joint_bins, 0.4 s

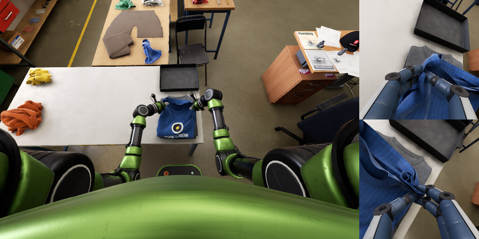R joints -4 5 89 34 -91 46, 569 -117 143, 50 8 -86, 58 -77 27, 0, tips 0 -10 142, 12 4 147, -12 -6 142. L joints -3 -5 92 57 -53 72, 571 109 143, 59 -11 -80, 15 -96 24, 0, tips 0 16 143, 12 -1 146, -12 -2 146. Torso joints 792. Base. Head -1 66. Camera 92 -1 974, 40 -1 -92, -2 -100 0

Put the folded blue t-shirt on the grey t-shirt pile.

130 155 76 129 141 118 0 128 128 128 128 128 128 128 128 128 128 154 84 133 133 119 0 128 128 128 128 128 128 128 128 128 128 128 128 128 128 128
